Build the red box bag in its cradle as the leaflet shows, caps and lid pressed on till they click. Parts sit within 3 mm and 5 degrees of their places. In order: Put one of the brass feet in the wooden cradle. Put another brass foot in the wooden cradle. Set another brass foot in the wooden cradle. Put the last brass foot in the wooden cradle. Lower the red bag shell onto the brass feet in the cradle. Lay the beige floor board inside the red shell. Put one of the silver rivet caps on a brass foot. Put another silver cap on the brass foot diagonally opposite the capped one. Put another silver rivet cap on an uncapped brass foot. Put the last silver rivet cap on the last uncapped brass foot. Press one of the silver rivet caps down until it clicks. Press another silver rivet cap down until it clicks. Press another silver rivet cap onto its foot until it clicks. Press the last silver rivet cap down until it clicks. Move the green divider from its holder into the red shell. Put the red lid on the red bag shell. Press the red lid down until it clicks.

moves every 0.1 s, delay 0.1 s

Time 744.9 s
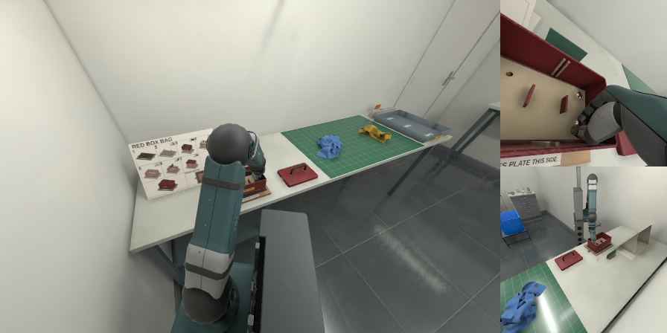C542 R510673407505599486514514598004t517533624i516559626m507545562e490556324 E417541

Rt500503499i500497499
Rt500499500i500501500
Rt500497500i500503500
Rt500495500i500505500
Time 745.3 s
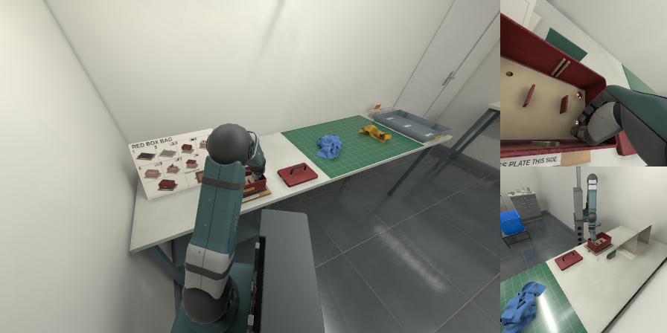C542 R510673407505599486514514598006t517532624i516561626m507545562e490556324 E417541

R500500501t500496500
R499500501
Rt500497500
R499498500
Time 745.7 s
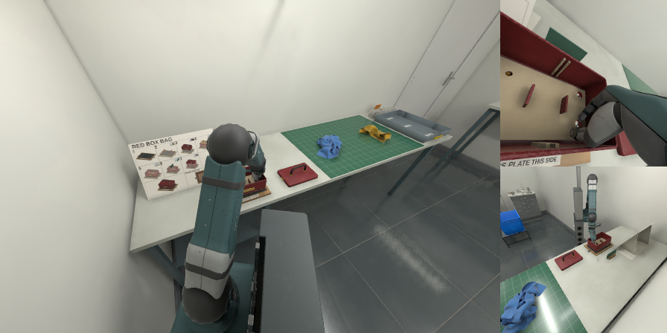C542 R510673407505599485514514598010t517529624i516564626m507545562e490557324 E417541

R499492500
R500483500t499494500i500505500m500500502
R503470500500501500500t498496500m500500505
R506462500500503501500t498498500i499503499m500499510
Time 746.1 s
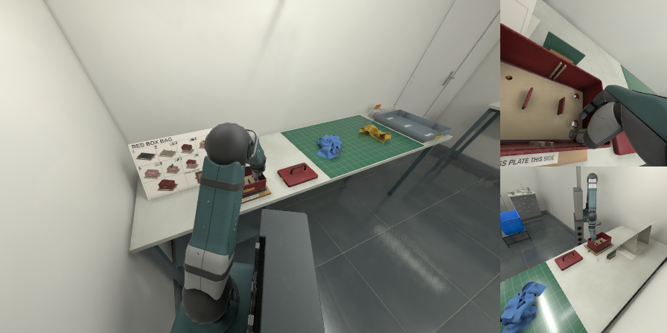C542 R510669407505599485514514598016t517525624i516567626m507545563e490555322 E417541

R507462508502506502500i499500500m500500509
R505470519504509504500m500500506
R505482528506512506500t500501500
R506492533507514507500
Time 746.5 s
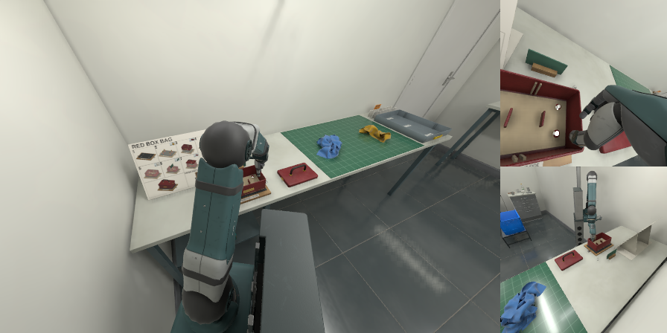C542 R512655412500599489523511597017t515524624i515569626m507544573e489552317 E417541

R507498534507514507500
R507499534508514508500m500500501
R506500534508515508500
R506501534508514508500
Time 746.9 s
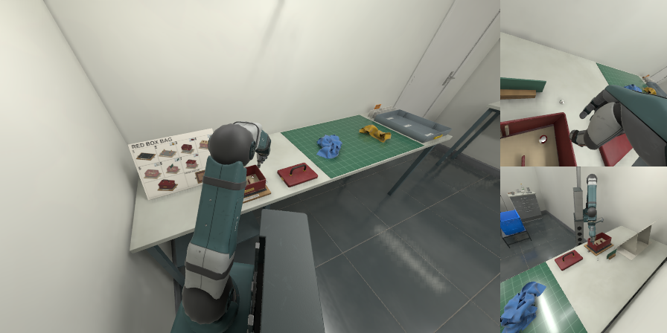C542 R514654427487599500543505590016t515525624i515568626m507544574e491557324 E417541

R506503534508514508500
R506508534508513508500
R506519531508512508500
R505529526507510507500
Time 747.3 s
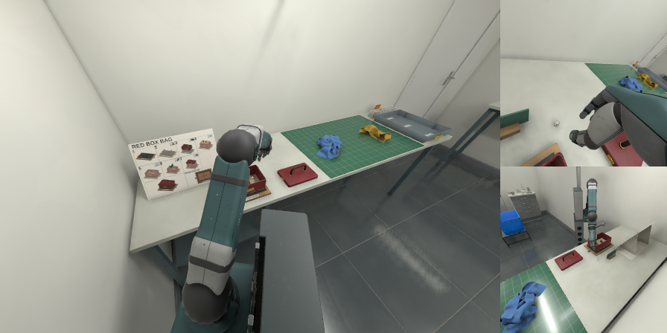C542 R516655440478597512557503582016t515525624i515568626m507544574e493564332 E417541

R503532514504506504500
R501529504
R500521500
R500515499
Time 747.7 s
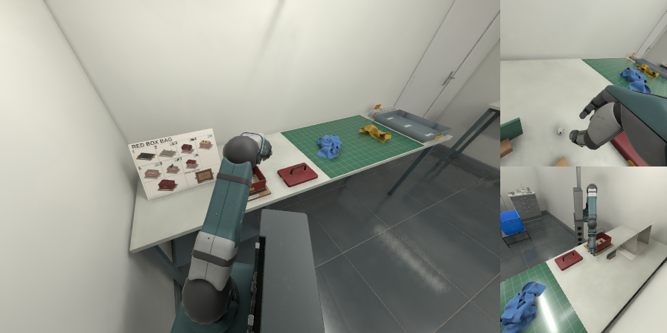C542 R517669448473594520565502576016t515525624i515568626m507544574e495573340 E417541

R500509500
R500505499
R500502500
hold
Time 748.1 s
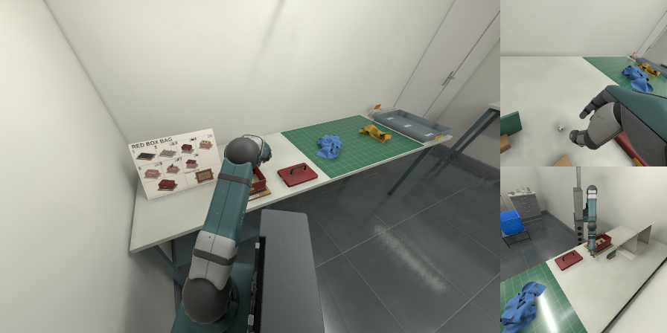C542 R517672447473594521565502576016t515525624i515568626m507544574e495575341 E417541

hold
hold
R493511504500499500500
R487521509500498500500
R487521510500498500500
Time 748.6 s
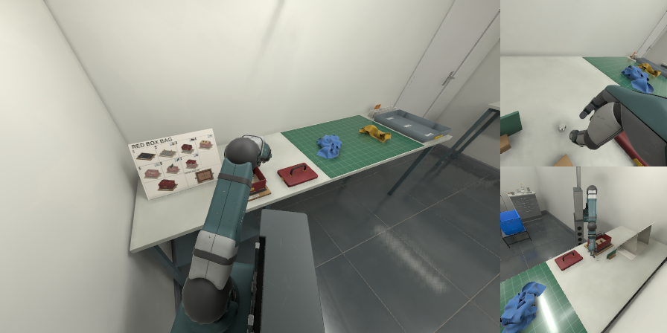C542 R516673448473594521564502577016t515525624i515568626m507544574e495576342 E417541

R492514507
R495509504501499500500
R495508503
R497506502
